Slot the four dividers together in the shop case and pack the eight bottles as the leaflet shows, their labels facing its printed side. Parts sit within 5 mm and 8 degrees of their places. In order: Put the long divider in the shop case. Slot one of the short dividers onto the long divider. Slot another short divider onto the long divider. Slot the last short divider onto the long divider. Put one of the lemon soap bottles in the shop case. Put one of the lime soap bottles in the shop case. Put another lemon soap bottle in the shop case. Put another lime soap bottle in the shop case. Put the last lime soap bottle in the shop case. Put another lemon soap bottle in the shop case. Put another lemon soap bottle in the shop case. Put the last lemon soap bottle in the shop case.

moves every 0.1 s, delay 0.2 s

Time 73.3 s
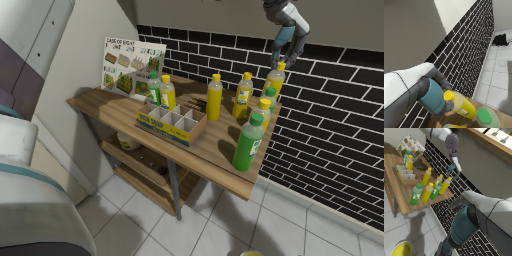C541 R590525276500600500502500600119t521486652i530630654m506630655e641529167 L572535385500600500407500463021t521463653i530419654m506425654e436474351

L489455500501490501500m500506498
L487461498501490500500
L484469496500491500500
L481475494500492500500
L477483493500492500500e481492491
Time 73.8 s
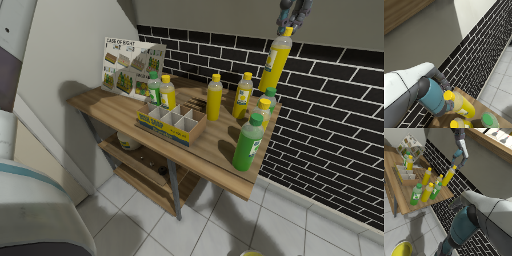C541 R590525276500600500502500600119t521486652i530630654m506630655e641529167 L567512385500600500415500447020t521463653i530419654m506425654e432463343

L472489491500491500500
L463496490500489501500
L454502487500488501500
L446508486500487500500
L442512486500486500500
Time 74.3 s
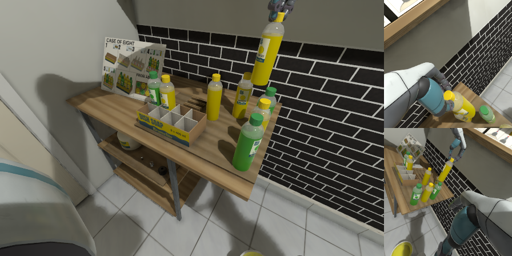C541 R590525276500600500502500600119t521486652i530630654m506630655e641529167 L552507381500600500426500433020t521463653i530419654m506425654e417460337

L442514488500486501500
L443515490500486501500
L445516495499486501500
L445516499499487501500e458524493
L446516505499487501500e460528495
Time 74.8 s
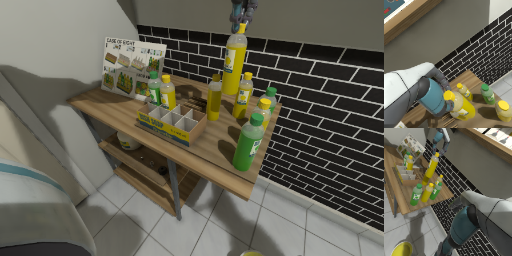C541 R590525276500600500502500600119t521486652i530630654m506630655e641529167 L523514375501600501444501417020t521463653i530419654m506425654e392466331

L448516508500487501500e463530496
L453515510500488502500
L458515509500490502500
L466515508500492501500
L472516506500493501500
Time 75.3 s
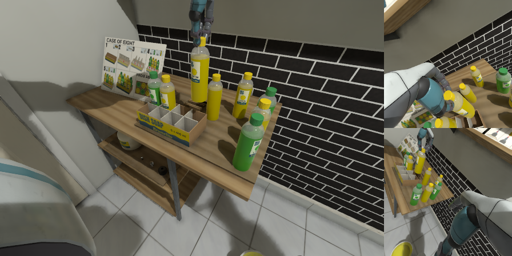C541 R590525276500600500502500600119t521486652i530630654m506630655e641529167 L498523378501600500463501407020t521463653i530419654m506425654e373481329

L480516505500495502500
L488515503500497502500
L494511502
L498507500
L500503500500500500500
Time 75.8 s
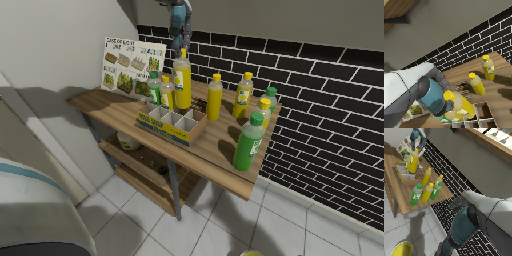C541 R590525276500600500502500600119t521486652i530630654m506630655e641529167 L487531381500600500472500404020t521463653i530419654m506425654e367491330

hold
hold
hold
L499501500
L497503501500499500500
